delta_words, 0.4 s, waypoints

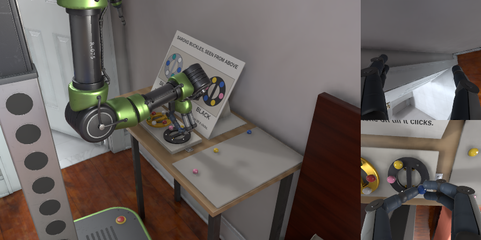R -4 693 1006, 1 100 0, 67 -1 -74, 9, tips 0 -13 129, 12 12 130, -12 12 130. L -303 490 1813, 9 66 75, 16 73 -66, 126, tips 0 75 145, 12 -74 147, -12 -74 147. Base. Camera 749, 0 54 84, 100 1 0

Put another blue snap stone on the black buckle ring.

R left 51 down 6 away 22 ccw 2 tipleft 1 close 4t500502499i500498499m500499499 L right 0 tipaway 0 B500500500
